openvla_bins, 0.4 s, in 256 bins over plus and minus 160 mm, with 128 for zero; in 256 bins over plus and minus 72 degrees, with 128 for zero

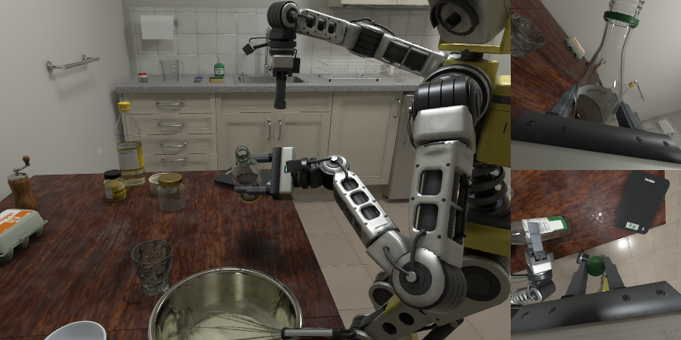R 64 -175 913, -1 93 37, 1 -37 93, 30. L -31 10 806, -97 2 25, 8 -91 40, 64. Camera 1261, 1 -93 -38

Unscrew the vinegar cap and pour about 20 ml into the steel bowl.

128 128 128 128 128 128 0 108 157 74 147 107 120 126
